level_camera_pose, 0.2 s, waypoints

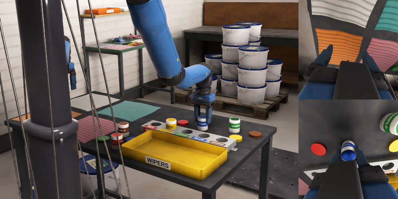R 224 588 1568, 0 100 0, 81 0 -59, 45. L -440 488 1851, 0 100 0, 80 0 -60, 94. Base. Camera 1485, -1 30 96, 100 3 0
R556647642500600500581500441045 L390622713500600500580500440094 B500500500

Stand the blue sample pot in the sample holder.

R556643642500600500581500441035
